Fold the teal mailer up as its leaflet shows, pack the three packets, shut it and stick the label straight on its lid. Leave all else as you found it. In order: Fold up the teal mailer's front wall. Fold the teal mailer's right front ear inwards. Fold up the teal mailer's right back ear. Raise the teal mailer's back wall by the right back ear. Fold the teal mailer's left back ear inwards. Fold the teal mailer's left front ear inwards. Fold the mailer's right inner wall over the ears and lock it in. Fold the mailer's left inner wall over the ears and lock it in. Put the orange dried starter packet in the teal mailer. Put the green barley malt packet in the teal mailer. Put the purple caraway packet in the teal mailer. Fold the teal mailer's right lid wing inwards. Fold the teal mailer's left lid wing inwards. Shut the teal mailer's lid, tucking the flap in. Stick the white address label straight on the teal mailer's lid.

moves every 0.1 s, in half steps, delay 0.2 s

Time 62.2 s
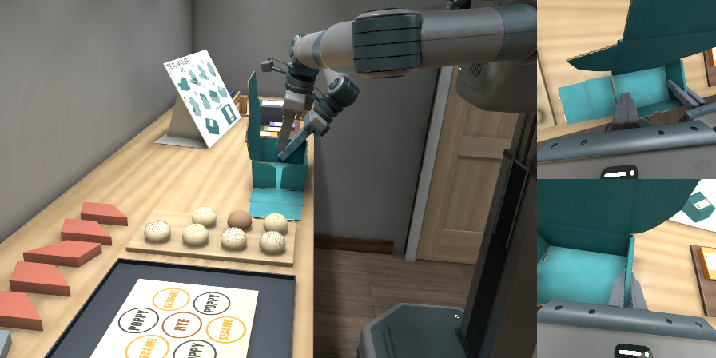C522 R516619587439579505507499600009e562543666 L514597537483596523511478597000e551518441

R504536501 L492540364473504481500e522502468
L487552370476508478500e518510476
L485564377478510475500e510518486
L486568387478510477500e503524497
L490574419484506482500e496530507
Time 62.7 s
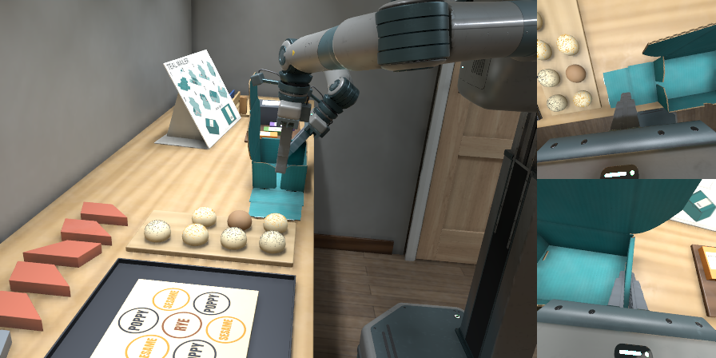C522 R516620587438579504507500600009e562543666 L513602507494600503511498599000e556514432

L495574456489504491500
L497558484494502495500
L499532496
hold
hold
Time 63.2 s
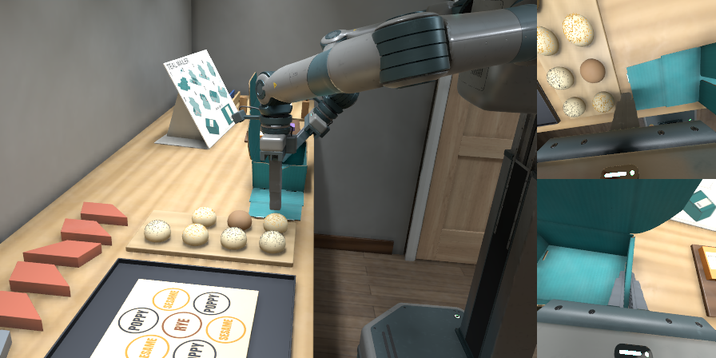C522 R516620587438579505507500600009e562544666 L511617490506600492516507599000e556520433

hold
L498514501
L496528499
L496536499
L498532501
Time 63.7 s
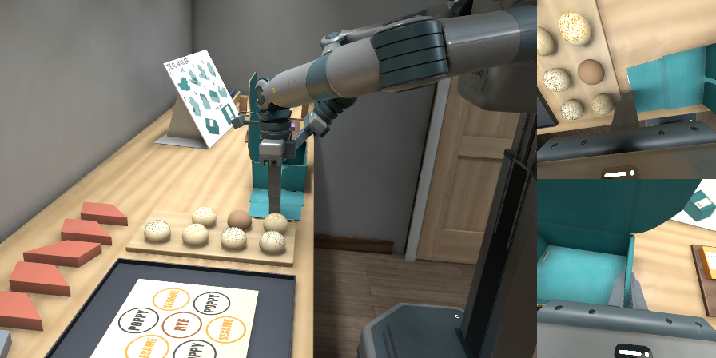C522 R516620587438579505507500600009e562544666 L511620490506600492516507599000e556521433

L499520509
L501510516
L499504517
L501502516502500501500
L499498511506500513500
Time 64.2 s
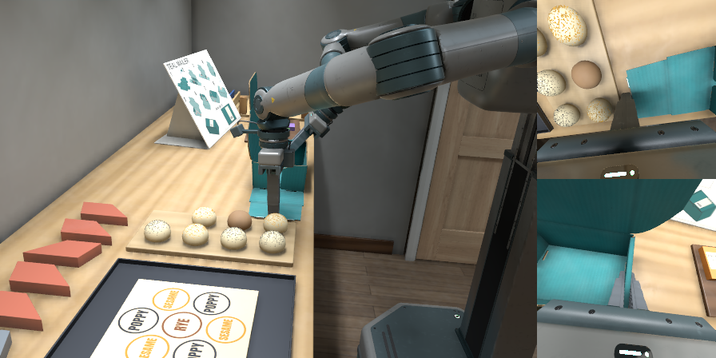C522 R516620587438579505507500600009e562544666 L511624491506599492515508599000e555525435

L501490510514500525500
L502482512525498528500
L503474516534494523500
L504470520540492515500e559498432
L503466524544490507500e557498439
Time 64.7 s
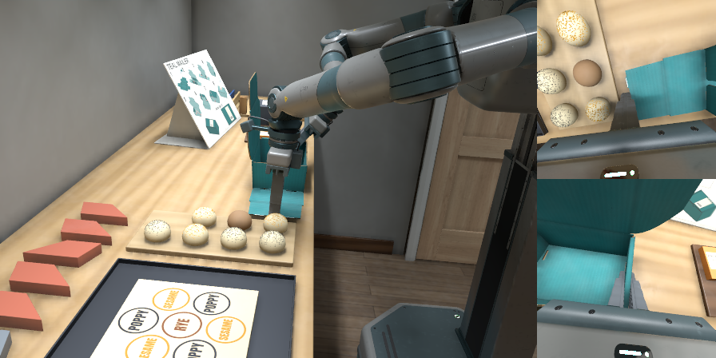C522 R516620587439579505507499600009e562544666 L511623491495600497514504599000e559524429

L504464532547496502500
L503466539547502498500
L503476551547506498500
L504488561547508498500
L505502572547508498500
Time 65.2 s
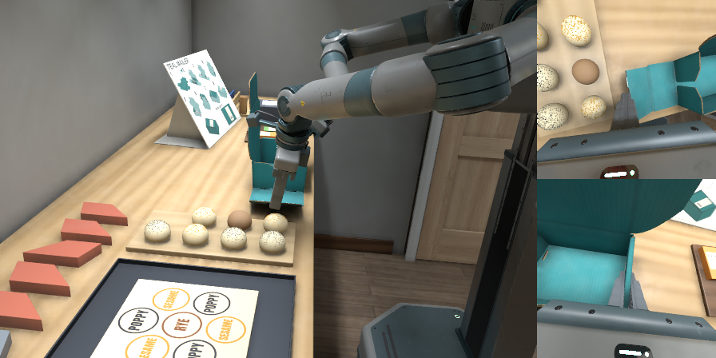C522 R516620587439579505507499600009e562544666 L511616495488595530510471595000e571525416

L502508560543506497500
L500528548531504499500
L499540538
L499518530
L501488531502502499514e490494507
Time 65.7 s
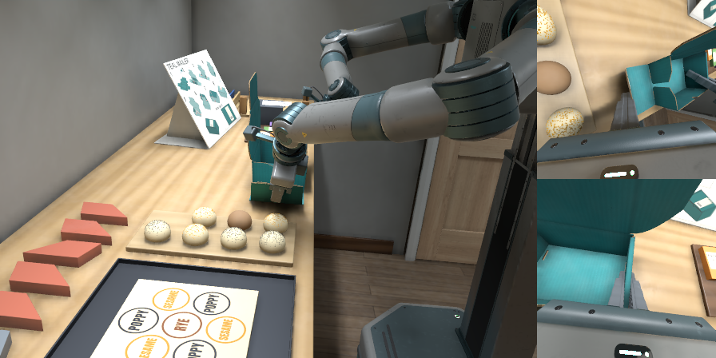C522 R516620587439579505507499600009e562544666 L512617506492583556513446583000e576533414

L502464535501502502500e489478504
L503442543504502505540
L499442538502500512500
L498450534501500516518
L496462543502500520500
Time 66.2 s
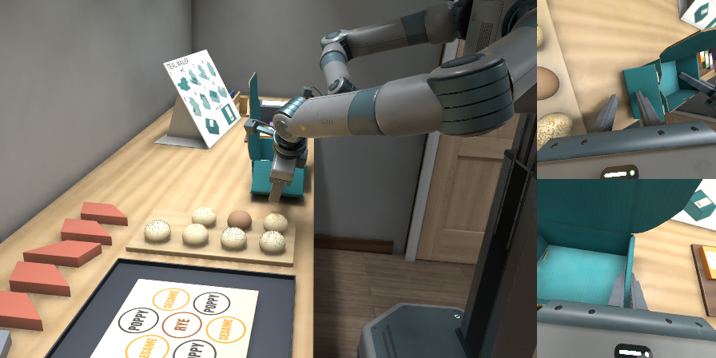C522 R516620587439579505507500600009e562544666 L511612512490581558514444581048e574532415

L497472553502500520500
L497482545501500516500
L498490528500502508500
hold
hold
